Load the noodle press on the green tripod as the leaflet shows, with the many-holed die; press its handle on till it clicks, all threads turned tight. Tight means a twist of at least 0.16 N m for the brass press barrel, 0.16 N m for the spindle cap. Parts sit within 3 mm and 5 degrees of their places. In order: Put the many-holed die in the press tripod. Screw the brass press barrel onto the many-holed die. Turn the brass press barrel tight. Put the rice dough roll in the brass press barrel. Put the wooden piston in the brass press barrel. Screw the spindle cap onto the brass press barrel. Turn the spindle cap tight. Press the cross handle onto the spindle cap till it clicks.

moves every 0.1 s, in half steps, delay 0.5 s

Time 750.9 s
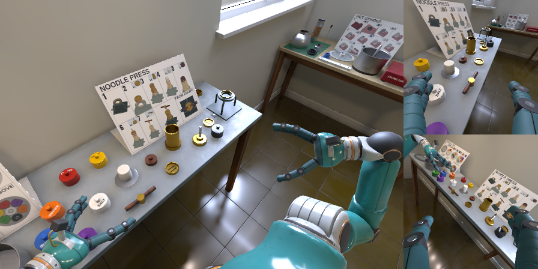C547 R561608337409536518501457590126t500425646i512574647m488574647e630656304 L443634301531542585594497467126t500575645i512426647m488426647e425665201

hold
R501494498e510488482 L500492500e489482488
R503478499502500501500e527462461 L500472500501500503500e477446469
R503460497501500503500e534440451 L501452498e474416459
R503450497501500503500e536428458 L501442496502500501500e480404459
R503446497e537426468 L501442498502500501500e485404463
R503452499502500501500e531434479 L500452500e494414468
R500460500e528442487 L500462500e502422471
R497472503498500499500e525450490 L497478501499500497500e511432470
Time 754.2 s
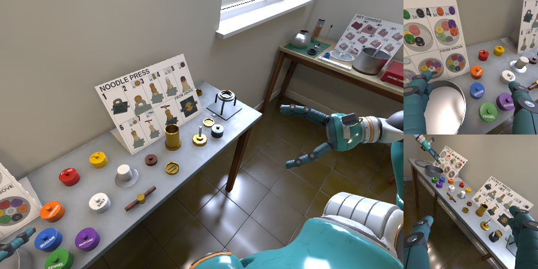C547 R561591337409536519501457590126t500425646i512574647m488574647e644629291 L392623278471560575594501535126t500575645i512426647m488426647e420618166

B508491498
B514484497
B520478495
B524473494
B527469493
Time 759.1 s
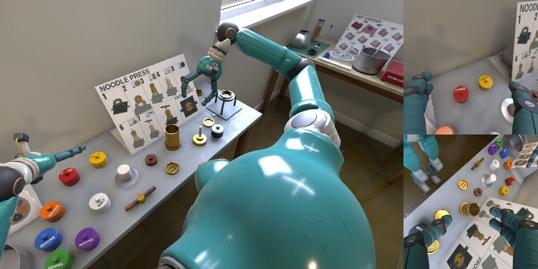C547 R499611399460585466410457498064t500459646i512540647m488540647e593588413 L396623340476560577596500529126t500575645i512426647m488426647e416617227

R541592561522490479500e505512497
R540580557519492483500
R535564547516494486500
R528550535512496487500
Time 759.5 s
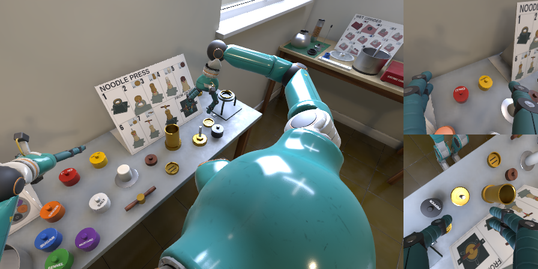C547 R505634411480596481405476479064t500459646i512540647m488540647e589594414 L396623340477560577596500529126t500575645i512426647m488426647e416618227

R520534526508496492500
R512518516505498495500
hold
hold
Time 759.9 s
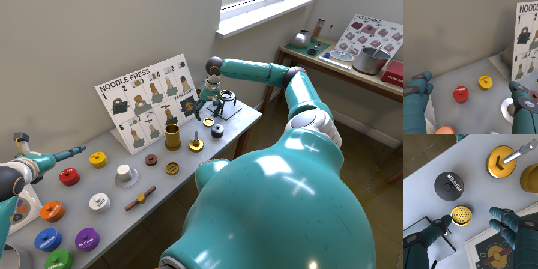C547 R514653424494600495405493470064t500459646i512540647m488540647e590597413 L396623340476560577596500529126t500575645i512426647m488426647e416617227

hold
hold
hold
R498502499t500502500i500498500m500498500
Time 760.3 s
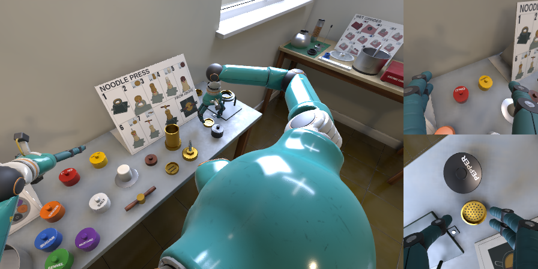C547 R517660429500600500405500467064t500459646i512540647m488540647e590599413 L396623340477560577596500529126t500575645i512426647m488426647e416617227

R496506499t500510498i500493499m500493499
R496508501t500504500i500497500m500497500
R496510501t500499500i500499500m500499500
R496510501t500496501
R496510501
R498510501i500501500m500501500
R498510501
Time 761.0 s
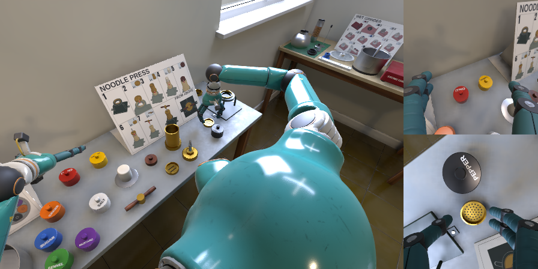C547 R517660429500600500405500467060t500461645i512538646m488538646e590599413 L396623340477560577596500529126t500575645i512426647m488426647e416617227

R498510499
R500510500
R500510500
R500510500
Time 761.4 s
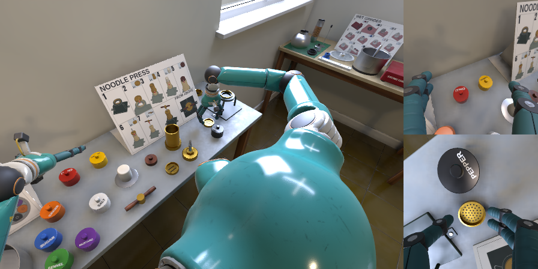C547 R516662429500600500405500467059t500461646i512537646m488537646e589601413 L396623340477560577596500529126t500575645i512426647m488426647e416617227

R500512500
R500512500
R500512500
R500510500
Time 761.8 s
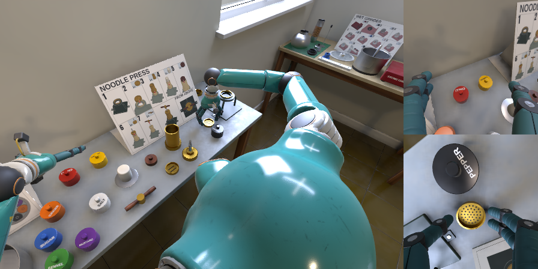C547 R516664429500600500405500468059t500461646i512537646m488537646e588602413 L396623340477560577596500529126t500575645i512426647m488426647e416617227

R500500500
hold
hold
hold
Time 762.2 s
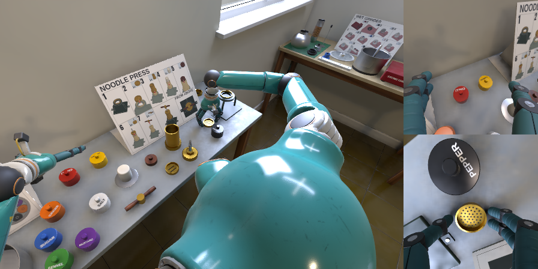C547 R516667429500600500405500468059t500461646i512537646m488537646e588603413 L396623340477560577596500529126t500575645i512426647m488426647e416617227

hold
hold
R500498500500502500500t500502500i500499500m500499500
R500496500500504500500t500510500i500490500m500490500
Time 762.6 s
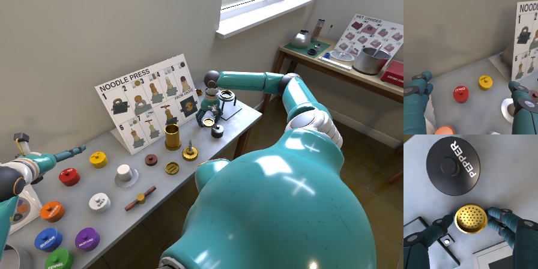C547 R516667429500600500405500467059t500461646i512537646m488537646e588603413 L396623340477560577596500529126t500575645i512426647m488426647e416618227

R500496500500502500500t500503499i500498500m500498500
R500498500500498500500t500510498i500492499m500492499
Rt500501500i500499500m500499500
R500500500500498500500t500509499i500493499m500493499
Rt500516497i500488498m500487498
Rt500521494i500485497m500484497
